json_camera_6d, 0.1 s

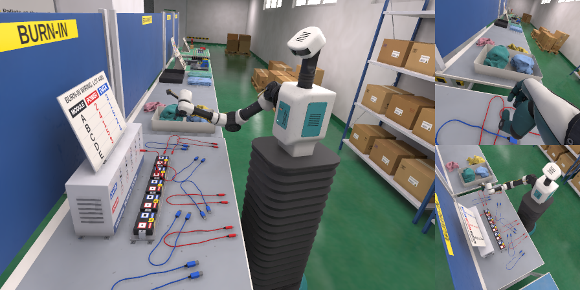R -257 -164 1632, -44 77 46, 19 -42 89, 10, tips 18 29 106, 18 65 108, 6 44 74, -10 40 66, -22 39 60. Base. Camera 1619, 8 -89 -44
{"arm": {"position": [-0.257, -0.164, 1.632], "rotation": [-0.876, -0.480, -0.040, 0.192, -0.423, 0.886], "gripper": 0.010, "thumb": [0.018, 0.029, 0.106], "index": [0.018, 0.065, 0.108], "middle": [0.006, 0.044, 0.074], "ring": [-0.010, 0.040, 0.066], "little": [-0.022, 0.039, 0.060]}, "base": [0.000, 0.000, 0.000]}

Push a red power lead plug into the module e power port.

{"arm": {"position": [-0.259, -0.163, 1.632], "rotation": [-0.881, -0.470, -0.047, 0.179, -0.424, 0.888], "gripper": 0.010, "thumb": [0.018, 0.029, 0.106], "index": [0.018, 0.065, 0.108], "middle": [0.006, 0.044, 0.074], "ring": [-0.010, 0.040, 0.066], "little": [-0.021, 0.039, 0.060]}, "base": [0.000, 0.000, 0.000]}
